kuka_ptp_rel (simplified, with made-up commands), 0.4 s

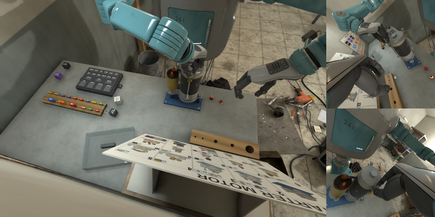R joints 102 1 -86 60 131 -90 -78, 438 61 254, -5 1 -100, -76 64 5, 1, tips 15 35 124, 16 58 126, 7 44 65. L joints 105 60 -87 95 119 -71 -43, 495 249 262, 0 0 -100, -24 97 0, 36, tips 15 -21 124, 24 -72 125, 6 -72 125. Torso joints 290. Base. Camera 847 83 668, -49 -16 -85, -26 97 -4

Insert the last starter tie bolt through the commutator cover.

R: PTP_REL {A1 0.60, A2 8.02, A3 -1.00, A4 13.27, A5 -2.63, A6 14.32, A7 17.82}
R: GRIP(0.0)
L: PTP_REL {A1 0.05, A2 0.00, A3 0.02, A4 -0.02, A5 0.02, A6 -0.05, A7 0.01}
L: GRIP(36.4)
